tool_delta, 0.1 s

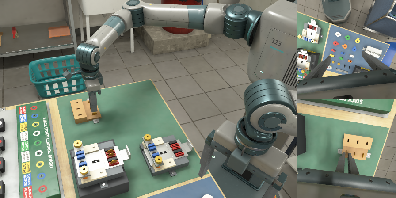R -187 792 833, 0 100 0, -36 0 93, 12. L 213 551 328, 0 100 0, 74 0 -67, 128. Base. Camera 845, 4 66 75, 100 -5 0

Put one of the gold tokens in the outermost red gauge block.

R499498519500500500498 L500500500500500500500 B500500500
